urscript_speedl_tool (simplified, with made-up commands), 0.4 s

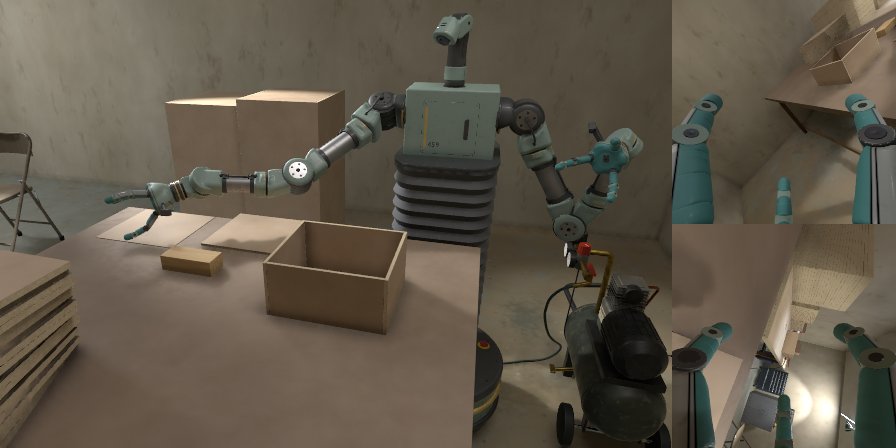R -603 475 1201, -88 21 -42, -32 -92 23, 125, tips 0 -72 148, 60 35 148, -60 35 148. L 636 338 1117, -69 7 -72, -71 12 69, 142, tips 0 82 147, 71 -41 147, -71 -41 147. Camera 570, 0 39 92, 100 1 0

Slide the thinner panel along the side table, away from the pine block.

right: speedl(in_tool([-0.014, -0.033, 0.008, 0.00, 0.00, 0.00]), a=5)
right: rq_move(58)
right: set_thumb([0.000, 0.016, 0.004])
right: set_index([-0.020, -0.011, 0.003])
right: set_middle([0.020, -0.011, 0.003])
left: speedl(in_tool([0.000, 0.001, 0.000, 0.00, 0.00, 0.00]), a=5)
left: rq_move(0)
left: set_thumb([0.000, 0.000, 0.000])
left: set_index([0.000, 0.000, 0.000])
left: set_middle([0.000, 0.000, 0.000])
